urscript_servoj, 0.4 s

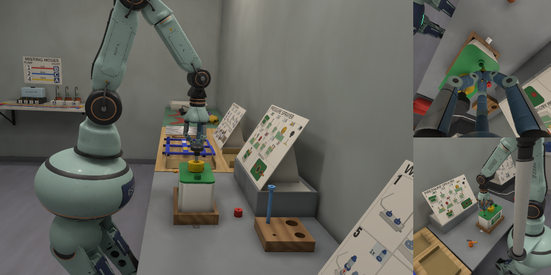R joints -19 2 135 -4 36 6, 290 102 980, 0 0 -100, 96 28 0, 1, tips 0 -7 147, 7 4 146, -9 5 147. Torso joints 279. Base. Camera 364 -1064 1278, -3 97 -22, 100 4 5
servoj([-0.3284, 0.0313, 2.3559, -0.0710, 0.6251, 0.0965])
rq_move(253)
set_thumb([0.000, -0.007, 0.147])
set_index([0.007, 0.004, 0.146])
set_middle([-0.009, 0.005, 0.147])
set_torso([0.279])
set_base([0.000, 0.000, 0.0000])

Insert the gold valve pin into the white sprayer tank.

servoj([-0.3629, 0.0765, 2.3479, -0.1529, 0.6306, 0.1995])
rq_move(255)
set_thumb([0.000, -0.001, 0.144])
set_index([0.001, 0.002, 0.143])
set_middle([0.000, -0.002, 0.141])
